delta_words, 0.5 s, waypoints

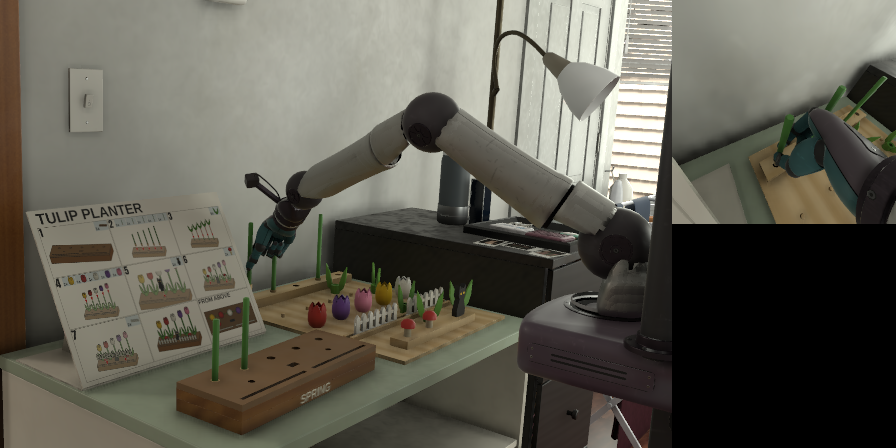R -164 389 1664, -46 89 -2, -5 0 100, 0, tips 15 35 124, 16 55 125, 7 44 63, -10 42 56, -22 41 51. Base. Camera 495, 1 17 98, 100 -5 0

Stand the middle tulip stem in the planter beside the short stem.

R right 26 up 34 near 67t501513496i502487495m500501499r500501499l500501499 B500500500
